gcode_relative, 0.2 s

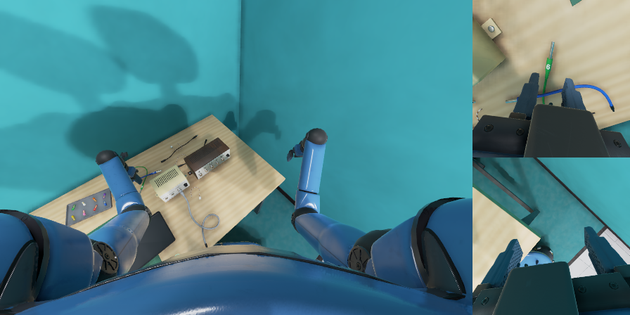R 556 -343 160, 22 -6 -97, -1 -100 6, 94. L 486 534 72, 0 0 -100, 3 100 0, 36. Base. Camera 101 -2 852, 56 -2 -83, -3 -100 0

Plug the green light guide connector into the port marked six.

T2 G91 G1 X-0.6 Y-2.5 Z-20.1 A0.0 B0.0 C0.0 S27.4
